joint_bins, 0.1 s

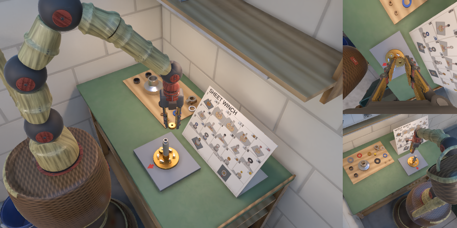R joints 9 5 25 108 1 41 104, 506 -75 217, 1 0 -100, 92 -40 1, 31. Torso joints 229. Base. Camera 128 -777 1104, 33 61 -72, 88 -47 0

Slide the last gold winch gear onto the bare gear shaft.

136 125 129 132 128 126 118 43 128 128 128 128
